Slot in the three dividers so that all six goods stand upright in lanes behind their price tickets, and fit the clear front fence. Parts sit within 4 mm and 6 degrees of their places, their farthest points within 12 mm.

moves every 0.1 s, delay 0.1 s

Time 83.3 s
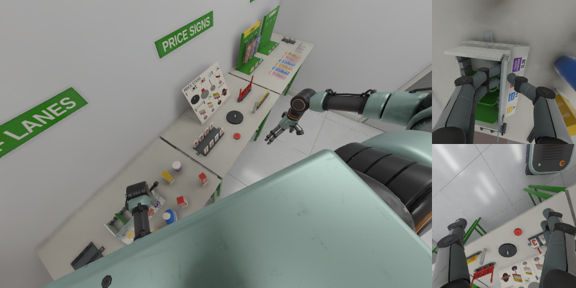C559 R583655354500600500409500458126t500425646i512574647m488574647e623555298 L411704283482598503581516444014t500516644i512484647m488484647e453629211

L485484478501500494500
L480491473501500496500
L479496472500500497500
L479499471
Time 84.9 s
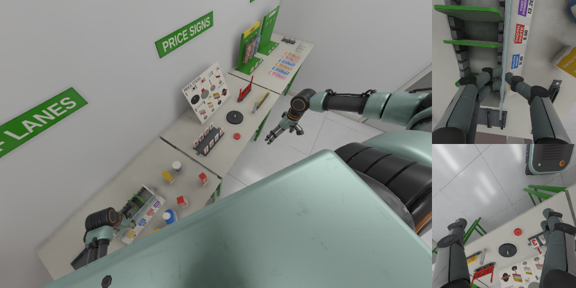C559 R583655354500600500409500458126t500425646i512574647m488574647e623556298 L393705260492600505582509444001t500510646i512492647m488491647e429624187

L500514498t500476487i500517491m500518491
L500514498t500476486i500518490m500519490
L500513498i500518491
L500509499m500520490
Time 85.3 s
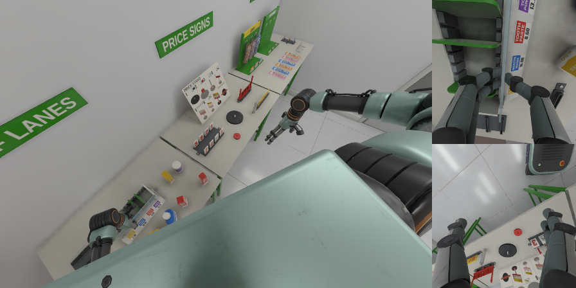C559 R583655354500600500409500458126t500425646i512574647m488574647e623556298 L393710259492600504582509444000t500507644i512492645m488492646e430625189

L500505499t500478487
hold
hold
L500506499
L500509500
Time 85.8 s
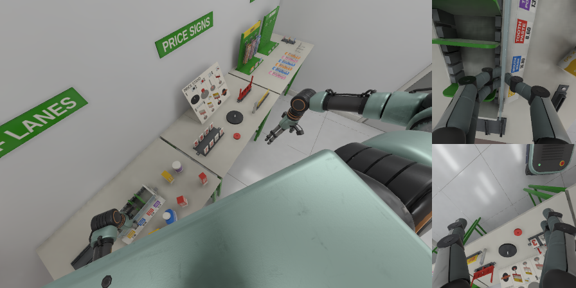C559 R583655354500600500409500458126t500425646i512574647m488574647e623556299 L393711259492600505582509444000t500507644i512492645m488492646e430625190

L500511499
L500511499
L500511499
hold
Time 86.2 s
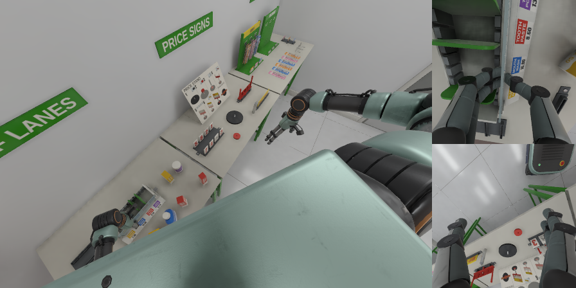C559 R583655354500600500409500458126t500425646i512574647m488574647e622556299 L392712260492600505582510444000t500507644i512492645m488492646e429625191

hold
hold
L500506499t500488495i500509497m500510496
L500502499t500499500i500501500m500500501
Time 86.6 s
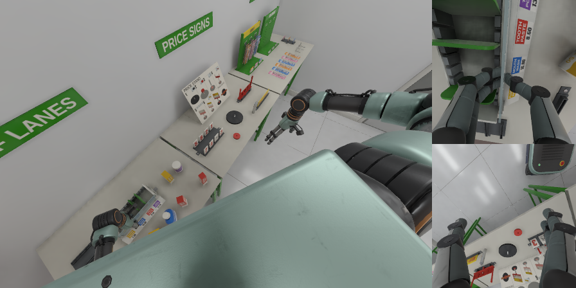C559 R583655354500600500409500458126t500425646i512574647m488574647e622556299 L392712260492600505582510444000t500507644i512492645m488492646e429625191

L500502499t500501500i500499500m500499500
L500500499t500503500i500498500m500498500
L500492499t500503499i500497499m500497499
L500480499t500499499i500501499m500501499
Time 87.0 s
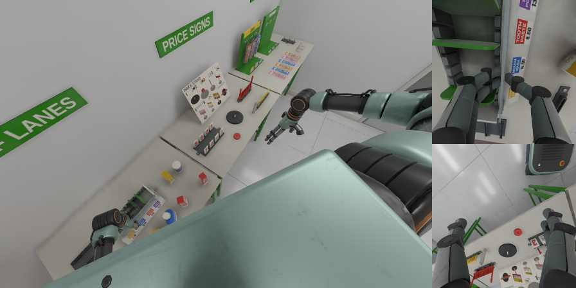C559 R584655354500600500409500458126t500425646i512574647m488574647e623555298 L393712259493600504582508444003t500510644i512490646m488490647e430625189

L501470498500498500500t500507500i500492500m500492500
L504466497501496499500t500517501i500483501m500484500
L510470494501491499500t500526502i500475502m500476501
L516476492500485498500t500526501i500475501m500475500
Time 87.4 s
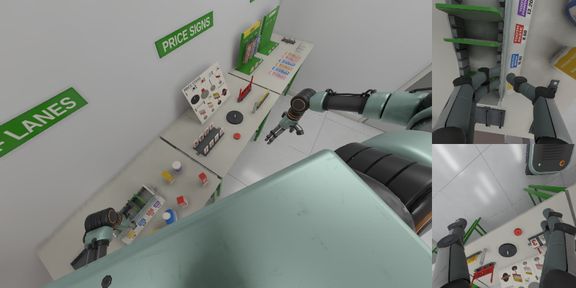C559 R584655354500600500409500458126t500425646i512574647m488574647e623555298 L394701259493600505584509447015t500516644i512484645m488484646e428623185

L520482490500481498500
L520487490500481498500t500510500
L521490489500481498500
L520492489500481498500
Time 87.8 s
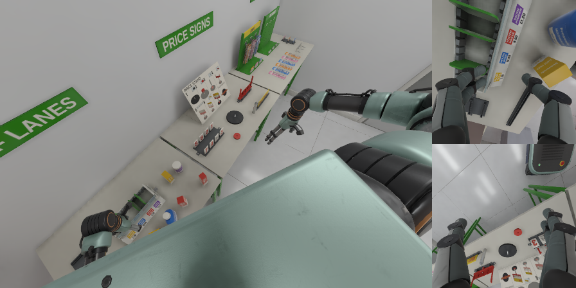C559 R584655354500600500409500458126t500425646i512574647m488574647e623556298 L403693255494600503596506472064t500542645i512460647m488460646e433621179

L521494489500481498500
L520496490500481498500
L521497489500481498500
L521498489500481498500
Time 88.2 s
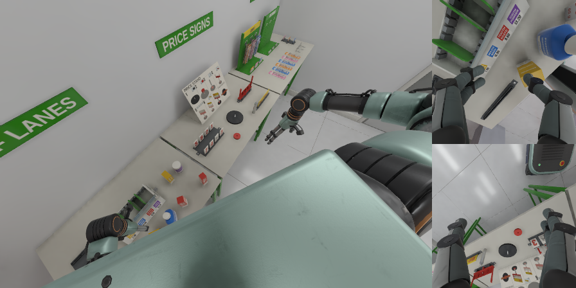C559 R584655354500600500409500458126t500425646i512574647m488574647e623556298 L412690251496600502600504500066t500542646i512459646m488459646e441620175

L521500490500481498500
L520502490500481499500
L520506490500481499500
L518510490499483499500
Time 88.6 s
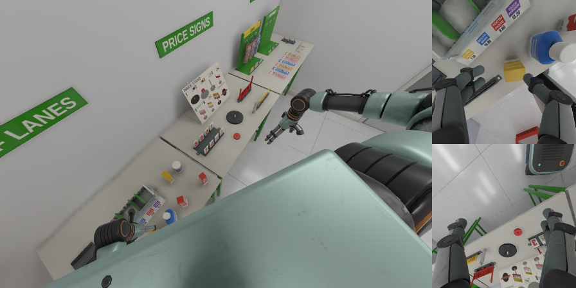C559 R583655354500600500409500458126t500425646i512574647m488574647e623556298 L420690247498600501597502524066t500542646i512459646m488459646e449619173

L513514492499487499500
L508515495500492499500
L503511497
hold
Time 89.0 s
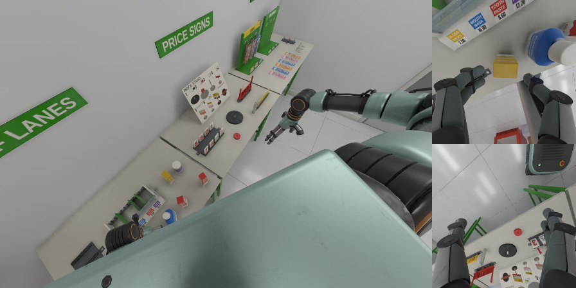C559 R583655354500600500409500458126t500425646i512574647m488574647e622556298 L426696244499600500590501543066t500542646i512459646m488459646e457618173

L499500499500500500500
hold
L500501500
L500510500
